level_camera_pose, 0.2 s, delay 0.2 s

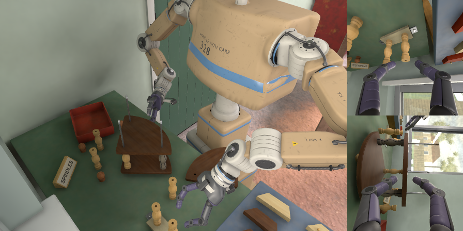R -96 664 749, -19 0 -98, 0 -100 0, 34, tips 0 -25 146, 0 25 147. L 30 659 341, -60 77 -24, 37 0 -93, 42, tips 0 30 146, 0 -29 147. Base. Camera 802, 0 66 75, 100 0 0
R476666437481500402500400500034t500500500i500500500 L507665335440577476537500407042t500500500i500500500 B500500500

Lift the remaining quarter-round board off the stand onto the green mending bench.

R474666426481500402500400500034 Li500501500
